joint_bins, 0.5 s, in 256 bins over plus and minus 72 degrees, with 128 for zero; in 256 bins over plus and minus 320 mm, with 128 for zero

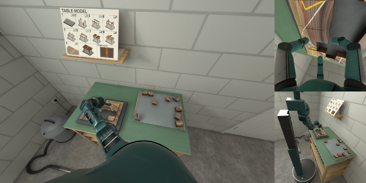R joints -56 37 58 -48 -73 -84, 487 437 107, 29 25 -92, -87 48 -14, 74, tips 0 -46 153, 39 23 153, -40 23 152. Torso joints 789. Base. Camera 106 16 831, 64 13 -75, 20 -98 0

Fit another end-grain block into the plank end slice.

144 130 130 128 125 110 130 128 128 128 128 128 128 128 128 128 128 128 128 128
